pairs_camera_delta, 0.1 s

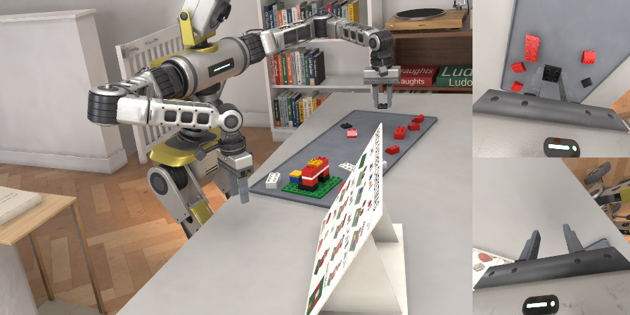R 8 95 1428, 13 92 38, -46 -29 84, 46. L 485 -179 1842, 13 91 39, -91 -4 41, 31. Base. Camera 717, -13 -91 -38

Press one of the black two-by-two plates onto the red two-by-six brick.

R: position x=+0 y=+0 z=+0 | L: position x=-41 y=+25 z=-46 rotation rx=+0.1 ry=+2.2 rz=+1.4 grip=-30 | base forward=+0 left=+0 turn_left=+0.0
